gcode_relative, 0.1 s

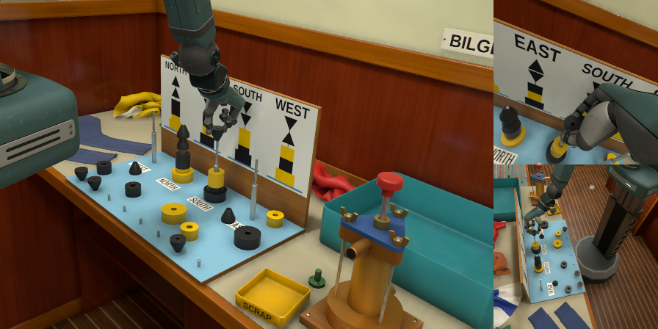R 667 7 1012, 15 33 -93, 88 -48 -3, 14, tips 16 26 124, 15 66 125, 6 45 63. Camera -267 -483 1400, 83 37 -41, 43 -90 6

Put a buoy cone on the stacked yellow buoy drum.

G91 G1 X0.1 Y0.5 Z-8.9 A0.2 B0.0 C0.1 S0.0
